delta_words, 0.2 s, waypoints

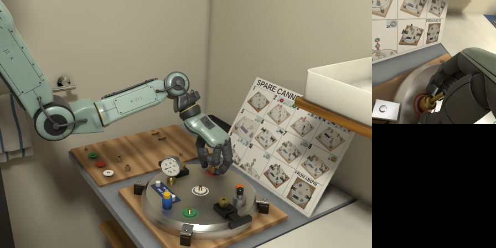R 94 615 1071, 0 100 0, 84 0 -54, 31, tips 20 31 148, 31 81 150, 8 81 149, -14 48 79. Base. Camera 696, 1 41 91, 100 -3 0

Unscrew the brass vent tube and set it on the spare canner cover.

R left 1 away 1 cw 19t500499500i500500500m500499500r500500500 B500500500
